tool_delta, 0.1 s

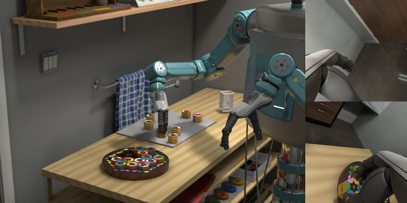R 38 658 1799, 0 100 -1, 8 -1 -100, 32, tips 15 24 124, 21 71 125, 4 71 126. L 246 508 1299, 0 100 0, 89 0 46, 96, tips 15 12 123, 21 -106 124, 4 -106 125. Base. Camera 767, 0 29 96, 100 0 0

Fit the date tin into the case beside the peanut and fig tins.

R478549507499500478485t501514497i500491498m500495499 L500500500500500500500 B500500500
